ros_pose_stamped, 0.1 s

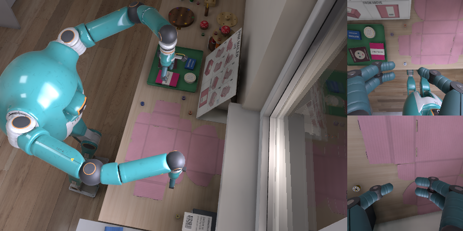R 650 -169 924, -2 17 -99, -7 98 17, 41, tips 0 -32 131, 12 27 131, -12 27 131. L 516 202 1116, 0 0 -100, 0 -100 0, 43, tips 0 34 133, 12 -27 131, -12 -27 131. Base. Camera 725 -656 2234, -10 50 -86, 97 24 3
right_pose: {position: {x: 0.6497, y: -0.1686, z: 0.9237}, orientation: {x: 0.037, y: -0.996, z: -0.085, w: 0.009}}
right_gripper: {position: 0.0413}
right_thumb: {thumb_x: 0.0000, thumb_y: -0.0319, thumb_z: 0.1313}
right_index: {index_x: 0.0115, index_y: 0.0266, index_z: 0.1306}
right_middle: {middle_x: -0.0115, middle_y: 0.0266, middle_z: 0.1306}
left_pose: {position: {x: 0.5163, y: 0.2025, z: 1.1164}, orientation: {x: 1.000, y: 0.000, z: 0.001, w: 0.002}}
left_gripper: {position: 0.0432}
left_thumb: {thumb_x: 0.0000, thumb_y: 0.0337, thumb_z: 0.1329}
left_index: {index_x: 0.0115, index_y: -0.0266, index_z: 0.1309}
left_middle: {middle_x: -0.0115, middle_y: -0.0266, middle_z: 0.1309}
base: {forward: 0.0000, left: 0.0000, turn_left: 0.000}

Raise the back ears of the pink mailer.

right_pose: {position: {x: 0.6504, y: -0.1679, z: 0.9097}, orientation: {x: 0.036, y: -0.996, z: -0.085, w: 0.005}}
right_gripper: {position: 0.0346}
right_thumb: {thumb_x: 0.0000, thumb_y: -0.0259, thumb_z: 0.1293}
right_index: {index_x: 0.0115, index_y: 0.0249, index_z: 0.1304}
right_middle: {middle_x: -0.0115, middle_y: 0.0249, middle_z: 0.1304}
left_pose: {position: {x: 0.5162, y: 0.2027, z: 1.1165}, orientation: {x: 1.000, y: 0.000, z: 0.001, w: 0.003}}
left_gripper: {position: 0.0356}
left_thumb: {thumb_x: 0.0000, thumb_y: 0.0267, thumb_z: 0.1300}
left_index: {index_x: 0.0115, index_y: -0.0252, index_z: 0.1304}
left_middle: {middle_x: -0.0115, middle_y: -0.0252, middle_z: 0.1304}
base: {forward: 0.0002, left: -0.0002, turn_left: 0.000}
